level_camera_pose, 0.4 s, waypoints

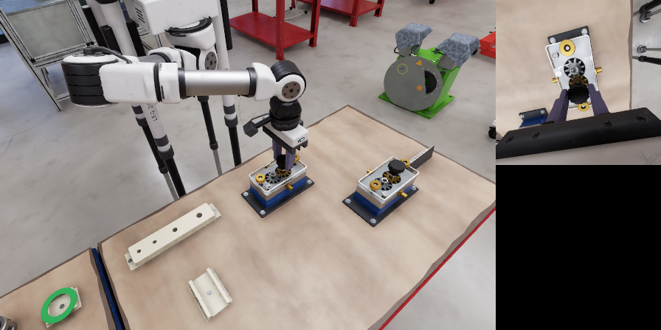R 54 504 501, -1 100 1, -57 -1 82, 36. Base. Camera 615, -5 72 70, 100 7 0
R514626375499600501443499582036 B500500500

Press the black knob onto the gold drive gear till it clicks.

R513628375500600500443499582001
